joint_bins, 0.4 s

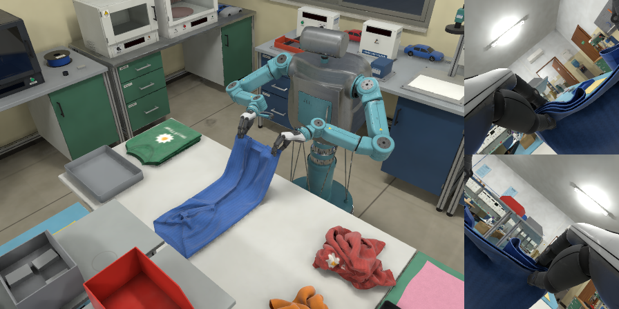R joints 61 42 -63 125 -9 -63 70, 584 -103 205, 71 17 -68, 66 17 73, 0, tips 15 35 125, 21 49 125, 8 51 127. L joints 65 43 -67 124 -9 -61 73, 587 98 205, 70 -20 -69, -66 18 -73, 0, tips 16 -37 126, 23 -51 126, 6 -51 127. Torso joints 250. Base. Camera 1649 909 1204, -56 -57 -60, -69 72 -4

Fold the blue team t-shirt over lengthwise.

157 119 133 103 180 127 105 0 128 128 128 128 128 128 128 128 128 160 120 127 102 180 130 109 1 128 128 128 128 128 128 128 128 128 128 128 128 128
